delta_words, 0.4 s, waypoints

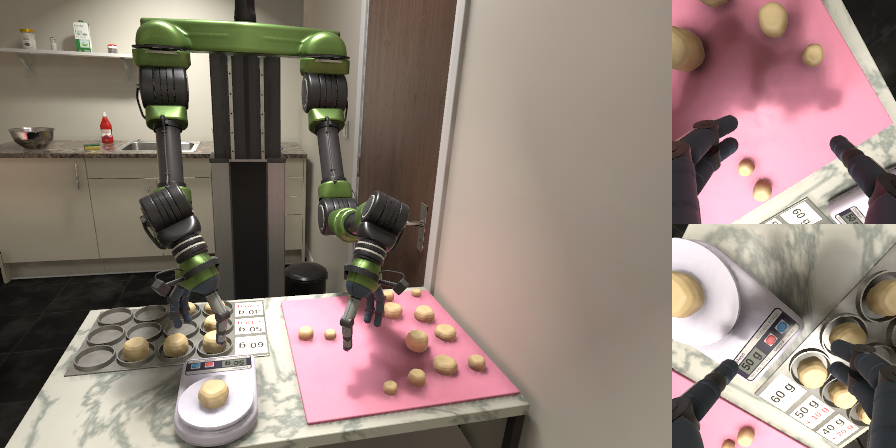R -241 456 702, -1 100 1, -85 -1 53, 88, tips 0 -53 145, 12 52 146, -12 52 146. L 68 465 728, 0 100 0, -52 0 -86, 88, tips 0 53 145, 12 -52 147, -12 -52 147. Base. Camera 563, 1 32 95, 100 -4 0

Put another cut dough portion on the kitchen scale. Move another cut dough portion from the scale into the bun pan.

R right 56 down 2 near 107 tipaway 0 open 1t500499500i500500500m500500500 L right 123 down 19 away 72 cw 1 open 1t500500500i500500500m500500500 B500500500
